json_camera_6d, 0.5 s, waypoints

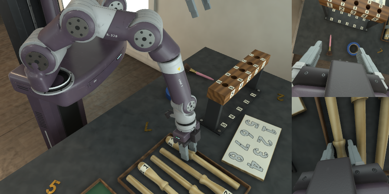R 156 202 939, 16 83 53, -67 49 -56, 39. L 232 -363 1077, 39 86 33, -62 51 -59, 94. Base. Camera 797, 0 -75 -66
{"right": {"position": [0.156, 0.202, 0.939], "rotation": [0.725, 0.263, -0.637, -0.670, 0.486, -0.561], "gripper": 0.039}, "left": {"position": [0.232, -0.363, 1.077], "rotation": [0.675, -0.028, -0.737, -0.624, 0.511, -0.591], "gripper": 0.094}, "base": [0.000, 0.000, 0.000]}

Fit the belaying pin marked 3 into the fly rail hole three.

{"right": {"position": [0.157, 0.196, 0.934], "rotation": [0.729, 0.255, -0.635, -0.665, 0.482, -0.570], "gripper": 0.000}, "left": {"position": [0.232, -0.363, 1.077], "rotation": [0.675, -0.028, -0.737, -0.624, 0.511, -0.591], "gripper": 0.094}, "base": [0.000, 0.000, 0.000]}
